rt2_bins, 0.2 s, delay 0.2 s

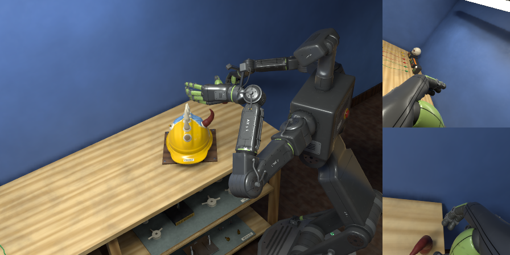R 645 -381 89, 24 24 -94, 69 -72 -1, 48, tips 15 15 124, 23 78 125, 6 78 125, -10 40 66, -22 39 60. L 378 300 587, 82 -55 -16, -56 -83 -3, 96, tips 15 12 123, 21 -106 124, 4 -106 125, -13 -107 122, -28 -104 102. Base. Camera -360 1430 1422, 46 -64 -61, -85 -53 -8

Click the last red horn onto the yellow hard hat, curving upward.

0 133 133 113 128 128 128 128 128 128 128 128 128 128 128 128 128 128 128 128 128 128 128 128 128 128 128 128 128 0 128 128 128 128 128 128 128 128 128 128 128 128 128 128 128 128 128 128
